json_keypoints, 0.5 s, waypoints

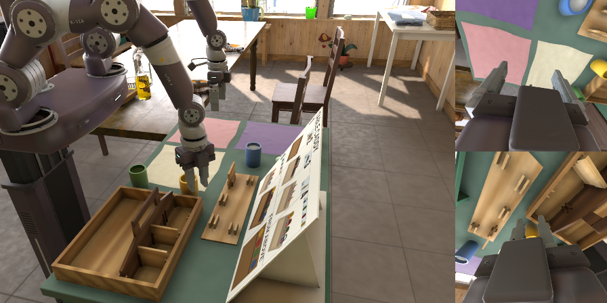R 438 -81 965, 0 -1 -100, -70 -71 1, 30. L 409 301 1048, 0 0 -100, 0 -100 0, 94. Base. Camera 695 -816 1538, -19 83 -52, 98 21 -2
{"right": {"points": [437.8, -79.2, 1084.8, 455.4, -62.8, 964.6, 420.5, -98.3, 965.0]}, "left": {"points": [409.3, 300.9, 1168.1, 409.1, 243.8, 1048.1, 409.1, 357.8, 1048.1]}, "base": [0.0, 0.0, 0.000]}

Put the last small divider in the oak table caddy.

{"right": {"points": [475.2, 22.1, 1085.3, 499.1, 27.0, 965.2, 450.7, 15.4, 965.4]}, "left": {"points": [409.3, 301.2, 1168.0, 409.0, 244.1, 1048.1, 409.0, 358.1, 1048.0]}, "base": [-0.2, 0.0, 0.000]}
